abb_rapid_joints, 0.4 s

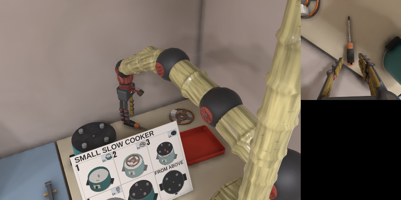R joints -3 73 -3 51 0 57 -33, 852 50 74, 2 1 -100, -59 81 0, 55. Torso joints 273. Base. Camera -181 456 976, 71 -37 -59, -48 -87 -4
MoveAbsJ [-3.3,73.5,-2.7,51.3,0.5,56.5,-32.8], vmax, fine, tool0;
g_MoveTo 55.3;
Set_torso [272.7];
Set_base [0.0,0.0,0.0];

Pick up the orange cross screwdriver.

MoveAbsJ [-2.9,73.9,-1.6,51.9,1.6,52.8,-33.8], vmax, fine, tool0;
Set_base [-0.2,0.0,0.0];
